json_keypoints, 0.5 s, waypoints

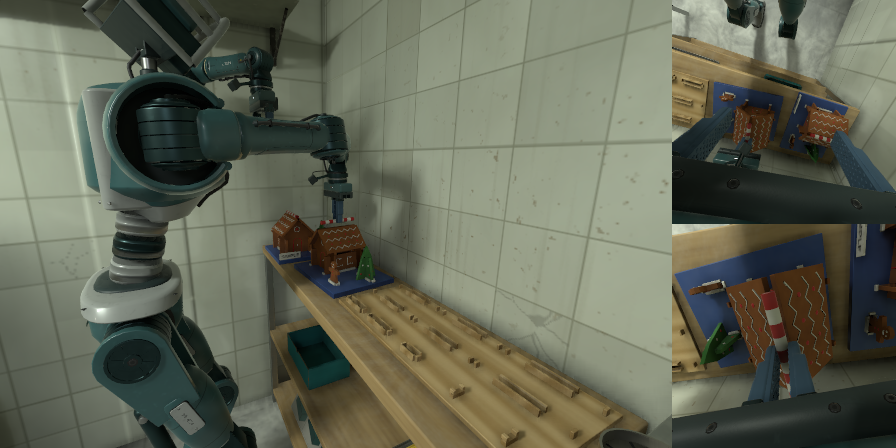R 525 84 184, 0 0 -100, 0 100 0, 11. L 308 159 446, 0 0 -100, 0 100 0, 110. Base. Camera 19 -768 385, 49 84 -22, 86 -51 0
{"right": {"points": [524.5, 84.6, 303.6, 524.8, 68.6, 183.6, 524.6, 99.9, 183.5]}, "left": {"points": [308.4, 158.5, 566.5, 308.4, 223.5, 446.5, 308.4, 93.5, 446.5]}, "base": [0.0, 0.0, 0.000]}

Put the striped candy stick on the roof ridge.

{"right": {"points": [522.1, 85.3, 295.5, 522.3, 74.9, 175.5, 522.3, 94.9, 175.4]}, "left": {"points": [308.0, 158.7, 566.4, 308.0, 223.7, 446.4, 308.0, 93.7, 446.5]}, "base": [0.0, -0.1, 0.000]}
